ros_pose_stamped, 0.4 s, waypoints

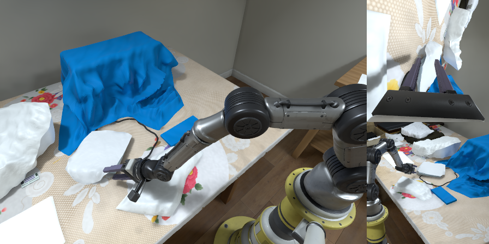R 482 439 57, 69 53 -50, 40 30 87, 36. Camera 63 450 658, 55 -44 -71, -62 -78 0
pose: {position: {x: 0.4824, y: 0.4387, z: 0.0573}, orientation: {x: 0.383, y: 0.777, z: 0.448, w: 0.222}}
gripper: {position: 0.0360}

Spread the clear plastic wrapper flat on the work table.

pose: {position: {x: 0.4985, y: 0.4506, z: 0.0354}, orientation: {x: 0.384, y: 0.777, z: 0.448, w: 0.222}}
